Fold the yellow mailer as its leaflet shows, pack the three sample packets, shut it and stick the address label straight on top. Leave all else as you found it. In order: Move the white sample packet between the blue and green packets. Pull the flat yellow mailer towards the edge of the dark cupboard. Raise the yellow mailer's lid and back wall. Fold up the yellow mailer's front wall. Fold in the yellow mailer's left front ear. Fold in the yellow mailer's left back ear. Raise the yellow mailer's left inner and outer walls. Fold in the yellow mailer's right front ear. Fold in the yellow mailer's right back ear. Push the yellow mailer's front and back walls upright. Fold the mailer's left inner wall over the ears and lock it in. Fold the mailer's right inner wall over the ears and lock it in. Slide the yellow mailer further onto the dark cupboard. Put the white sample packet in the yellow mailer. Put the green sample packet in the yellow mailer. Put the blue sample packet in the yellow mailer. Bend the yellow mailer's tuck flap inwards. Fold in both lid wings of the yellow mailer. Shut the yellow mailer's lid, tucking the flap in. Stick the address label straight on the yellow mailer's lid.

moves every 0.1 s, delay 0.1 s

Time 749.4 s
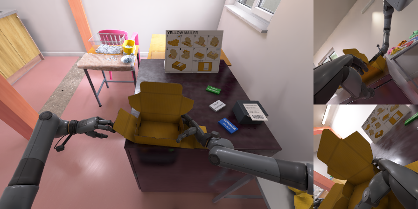C546 R518643347401511510511510599096t518463607i532630606m506631607r480630604e611589262 L438646341569571512430570488050t517486624i527420624m506420624r487460567e403619251 E500546

Rt484502498
hold
Rt484502498i500499501 L500501502
Rt484502498 L499502503
Ri500498500 L499502503
hold
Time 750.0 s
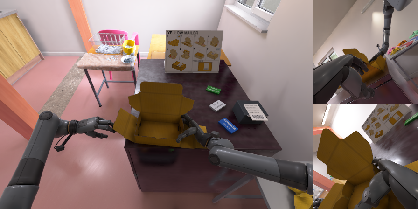C546 R518643347401512510511510599096t518463606i532630607m506631607r480630604e611589262 L438646341569572512429570488050t517486624i527420624m506420624r487460567e403619251 E500546

L500500502
hold
hold
Ri500501500 L506495501500501501500t500495499i500504500m500504500
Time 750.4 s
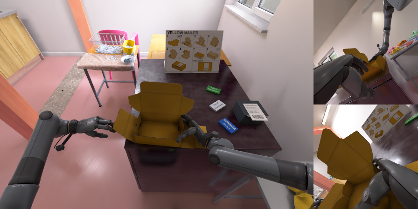C546 R518643347401512509511510599096t518463606i532628606m506631607r480630604e611589262 L437646341569572512429570488050t517486624i527420624m506420624r487460567e403618251 E500546

L511488500500502502500t500494500i499509500m500509500
L513486500499502503500i499510500m500510500
Ri500500501 L514487500499503503500t500496500i500505500m500505500
L515488501500503503500t500496500i500503500m500503500
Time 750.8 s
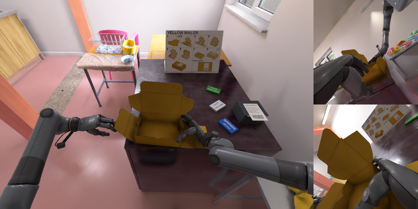C546 R518643347401512509511510599096t518463606i532630606m506631607r480630604e611589262 L441642341567574510427568489037t517481624i526428625m506428624r487460567e402618251 E500546

L515488502500503504500t500496500
L516488502499503505500t500498500
L518490503499504506500t501490498i500506499m500505499r500500498
Ri500498501 L518492503499504507500t501483496i499509498m500508498r500500497
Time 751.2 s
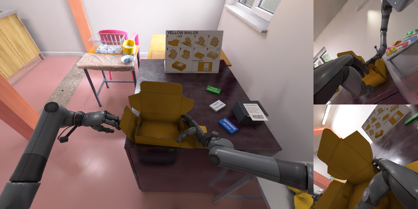C546 R518643347401512510511510599096t518463606i532631606m506631607r480630604e611589262 L448636341562578506422563492030t517477624i526431625m506431624r487460567e402618252 E500546

L518493503499504507500t500501500i500499500m500499500r500500501
L518495503500504508500m500495501r500500502
L520496503500505509500t499509502m500493502
L520497503500505510500
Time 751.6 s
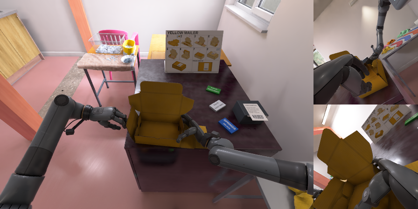C546 R518643347401512510511510599096t518463606i532629607m506631607r480630604e611589262 L455633341553585502416553497023t517472623i525433624m506433624r487460567e401616257 E500546

L519499503500504509500m500497501
L512500503500502506500
L504500502500501502500
Lm500499500
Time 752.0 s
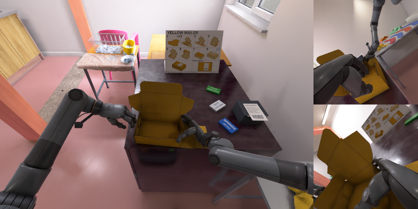C546 R518643347401511510511510599096t518463606i532629607m506631607r480630604e611589262 L462632342542591499409542502029t517476624i526431624m506430625r487460567e402614262 E500546

hold
Ri500501500
Ri500501500 Lm500500501
R501508499 Lm500501500
R502508498504502499500i500499501
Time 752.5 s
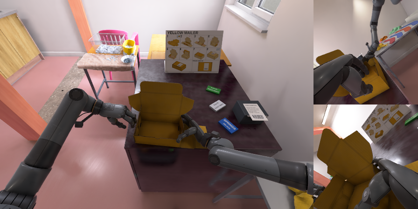C546 R518643347401512510511510599096t518463606i532631606m506631607r480630604e611589262 L463632342542591499409542503029t517476624i526431624m506430625r487460567e402614262 E500546

R503508497504503499500i500498501
R503508496504503499500
hold
Rt484503499i500499500
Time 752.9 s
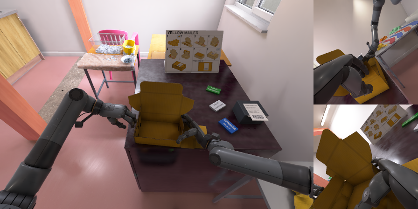C546 R519643346402512513514510599096t518463606i532630607m506631607r480630604e612590260 L463632342542591499410542503028t517476624i526431624m506431625r487460567e402614262 E500546

hold
hold
L507504503499501502500
L514507504500503505500
Ri500501500 L517509503500502507500
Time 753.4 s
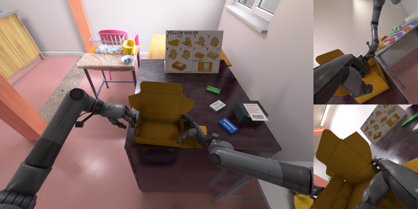C546 R519643346402512513514510598096t518463606i532629606m506631607r480630604e612590260 L464633342542591499409542503028t517476624i526431624m506431625r487460567e403614263 E500546

L516510501500501509500
L514512500501501511500
L512515500501500512500i500498501
L508518501500500511500i500497501
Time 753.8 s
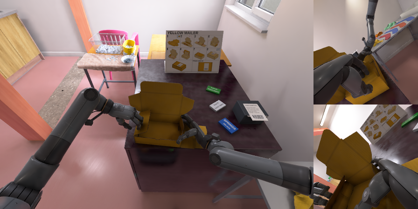C546 R519643346402512513514510598096t518463606i532630606m506631607r480630604e612590260 L470636342529596499405529506027t517476624i525433624m506432624r487460567e404613267 E500546

Ri500499500 L504519501500500509500
L501519501500500507500i500499500m500497501
R501507500 L498519502500500505500i500501500m500498501
L498513503500499503500i500501500
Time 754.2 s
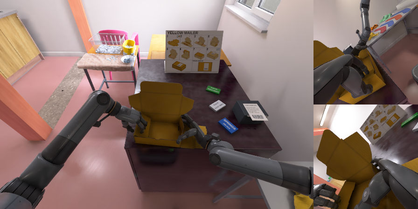C546 R519643346402512513514510598096t518463606i532630606m506631607r480630604e611590260 L471643342517599500402517506030t517476624i526430625m506430624r487460567e405613268 E500546

L498507502m500502501
Lm500502500
Ri500500501 Li500502500
Lm500503500
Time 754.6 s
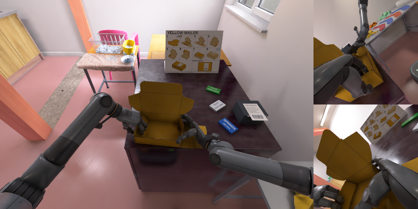C546 R519643346402512513514510598096t518463606i532630606m506631607r480630604e612590260 L471646342514599500401514506030t517476624i526430625m506429625r487460567e405613268 E500546

Ri500499501 L499503502499500500500t500495500i500501500m500501500
L498502502499500499500
Lt500495500
L497502501500500498500t500496500
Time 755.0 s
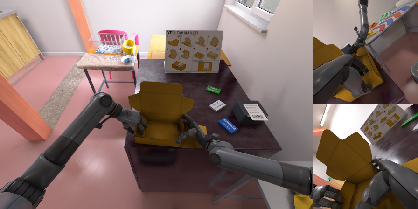C546 R519643346402512513515510598096t518463606i532630606m506631607r480630604e612590259 L471646343515599499401515506026t517472624i526430625m506429625r487460567e405613268 E500546

Lt500496500
L498502502499500498500t500496500
L498501502499500498500t500496500
L498501502500499498500t500496500
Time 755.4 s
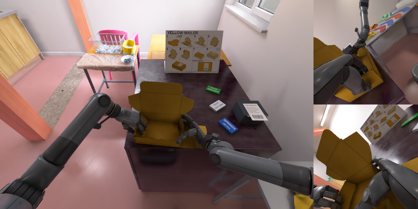C546 R519643346402512513515510598096t518463606i532630606m506631607r480630604e612590259 L471646343518598499402518506022t517468624i526429625m506428625r487460567e405613268 E500546

L498501501500499498500t501496499i500505499m500505499r500500499
L498501501499500497500t502483493i499512497m500512496r500500497
L498501502t504471486i498519494m500518492
L498500502500500498500t504468484i498519494m500518492r500500497
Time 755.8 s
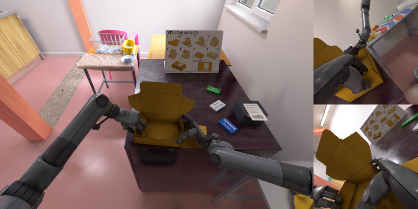C546 R519643346402512513515510598096t518463606i532630606m506631607r480630604e612590259 L470646342522598499403522506017t517464623i526431625m506430625r487460566e405614267 E500546

L499499502500500497500i499518494m500516493r500500497
Lr500500497
L499499502500500498500r500500497
L499500502500500497500r500500497
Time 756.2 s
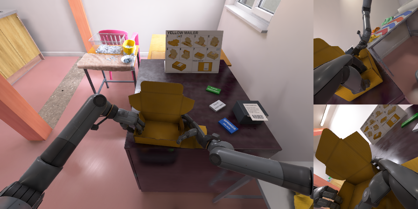C546 R519643346402512513514510598096t518463606i532630606m506631607r480630604e612590259 L470646342525597499403525506011t516461622i525434624m506433624r487460562e405614266 E500546

L499500502
Lt505472486r500499497
hold
Ri500500499
